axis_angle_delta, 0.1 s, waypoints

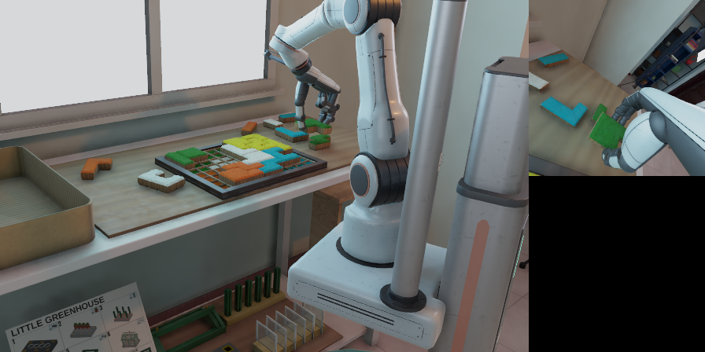R 438 -422 104, -1 0 -100, -40 -92 1, 63, tips 21 23 177, 33 108 178, 9 107 178, -14 61 79, -31 59 73. Base. Camera -276 1069 570, 47 -80 -37, -85 -52 4

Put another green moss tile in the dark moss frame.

position: 1.1 1.3 0.1; rotation: 0.02 -0.10 1.00 4.8; gripper: 4.9; thumb: 0.2 2.2 -0.3; index: -0.1 -1.1 -0.2; middle: 0.0 -1.0 -0.2; ring: 0.0 0.0 0.0; little: 0.1 0.0 0.1
base: 0.0 0.0 0.0
